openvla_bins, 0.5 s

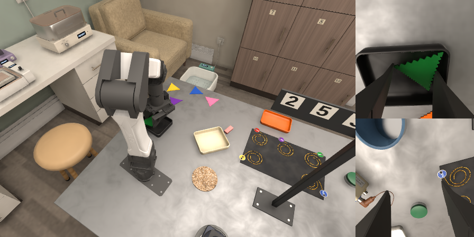R 514 226 479, -1 64 77, -84 -43 34, 75. L -116 12 785, 1 64 77, -62 -60 50, 59. Camera 640, 0 -64 -77

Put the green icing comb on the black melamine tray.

128 128 128 128 128 128 255 126 134 135 128 128 128 194
